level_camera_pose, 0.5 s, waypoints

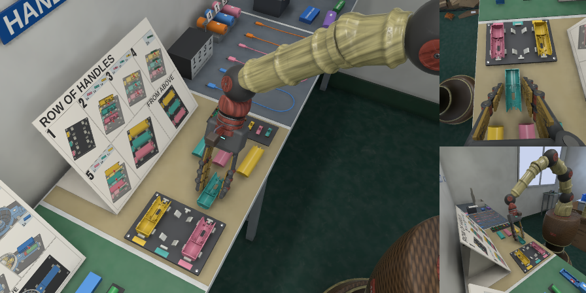R 1 834 530, -20 90 -39, -88 0 47, 46. Camera 864, 2 79 62, 100 -2 0
R500709382480590461412500547046

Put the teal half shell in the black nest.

R500709382480590461412500547032
